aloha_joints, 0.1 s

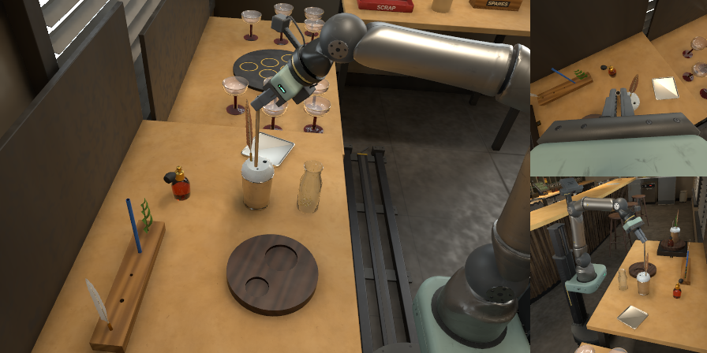R joints 9 -1 -7 91 -6 50 9, 546 -172 1179, 60 -26 -76, -40 -92 0, 7. Torso joints 376. Base. Camera 504 571 1653, 2 -74 -67, -100 -7 4
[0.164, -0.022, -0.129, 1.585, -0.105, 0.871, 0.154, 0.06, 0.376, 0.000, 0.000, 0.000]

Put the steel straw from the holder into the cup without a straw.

[0.205, -0.020, -0.173, 1.565, -0.084, 0.886, 0.121, 0.05, 0.376, 0.000, 0.000, 0.000]
